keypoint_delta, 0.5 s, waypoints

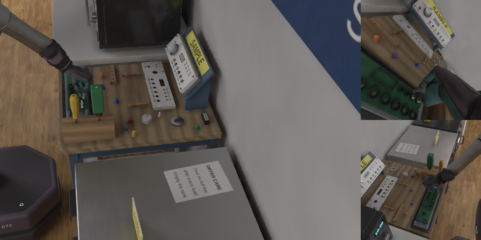R -325 1137 1470, 4 98 -17, 98 -1 19, 0, tips 15 33 125, 17 51 126, 6 44 71, -10 41 63, -22 40 57. Base. Camera 1209, 3 65 76, 100 -5 0

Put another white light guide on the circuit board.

R484514508496500500505500502t501506498i500499499m500500500r500500501l500500500
